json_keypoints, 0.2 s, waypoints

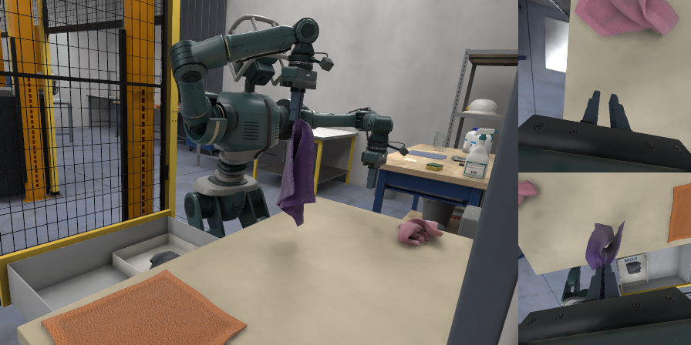R 427 -165 516, 0 0 -100, 21 -98 0, 3. L 469 219 289, 0 1 -100, 21 -98 -1, 18. Base. Camera 1024 -820 568, -72 65 -24, 66 75 8
{"right": {"points": [427.5, -165.3, 636.5, 424.9, -154.0, 516.5, 429.8, -176.6, 516.5]}, "left": {"points": [469.1, 217.6, 408.7, 472.7, 200.1, 288.5, 464.9, 237.3, 288.9]}, "base": [0.0, 0.0, 0.000]}

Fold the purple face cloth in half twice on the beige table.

{"right": {"points": [427.5, -165.2, 636.6, 425.2, -155.6, 516.6, 429.5, -175.1, 516.6]}, "base": [0.2, -0.1, 0.000]}
